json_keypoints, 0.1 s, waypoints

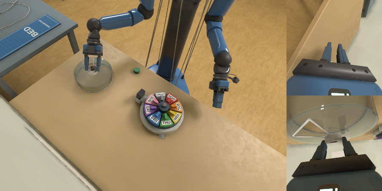R 477 -346 878, 74 23 -63, -29 96 0, 51. L 455 325 890, 77 22 -60, 57 19 80, 21. Base. Camera 1006 78 1677, -51 -12 -85, -34 94 7
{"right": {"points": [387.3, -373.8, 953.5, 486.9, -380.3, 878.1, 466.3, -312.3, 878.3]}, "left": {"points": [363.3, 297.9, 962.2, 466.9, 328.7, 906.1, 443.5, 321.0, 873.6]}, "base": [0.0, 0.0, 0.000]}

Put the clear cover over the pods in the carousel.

{"right": {"points": [388.5, -373.8, 959.5, 486.6, -374.6, 883.8, 468.1, -316.3, 884.0]}, "left": {"points": [363.3, 298.6, 962.8, 466.8, 328.8, 906.3, 443.3, 321.0, 873.9]}, "base": [-0.2, 0.1, 0.000]}
